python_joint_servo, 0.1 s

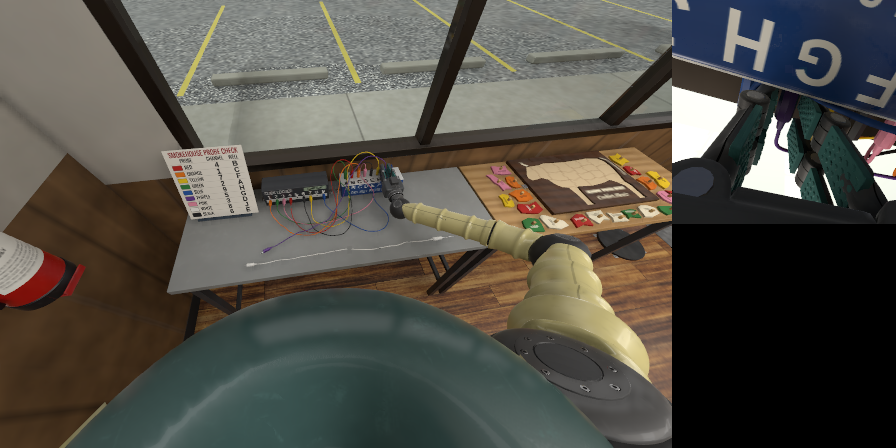R joints 46 52 102 93 128 -45 -59, 897 -317 109, 100 5 0, -5 100 0, 20. Torso joints 809. Base. Head -6 55. Camera 122 -8 826, 57 -6 -82, -10 -99 0
arm.servo_j([0.804, 0.907, 1.777, 1.624, 2.238, -0.794, -1.029])
arm.gripper.move(0.020)
torso.move(0.809)
base.move(0.000, 0.000, 0.000)
head.move(-0.100, 0.964)

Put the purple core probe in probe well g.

arm.servo_j([0.791, 0.977, 1.771, 1.735, 2.261, -0.834, -1.056])
base.move(0.000, 0.000, -0.001)
head.move(-0.102, 0.963)
